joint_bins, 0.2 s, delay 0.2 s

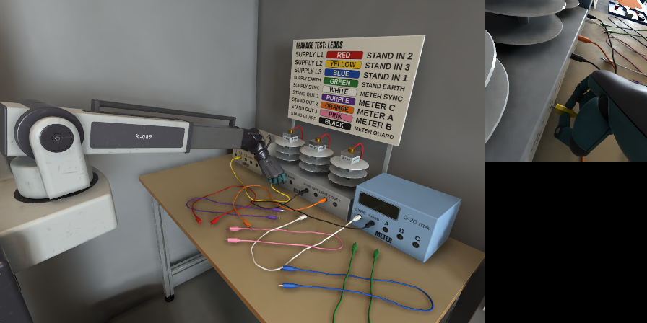R joints 0 76 229 -36 -69 127, 802 -100 33, 42 2 -91, -27 -95 -15, 0, tips 18 36 104, 19 58 103, 7 32 70, -8 29 63, -17 31 56. Torso joints 702. Base. Camera -77 -676 557, 69 62 -38, 67 -74 1

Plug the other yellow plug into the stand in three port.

128 129 134 128 125 132 1 128 128 128 128 128 128 128 128 128 128 128 128 128 128 128 128 128 128 128
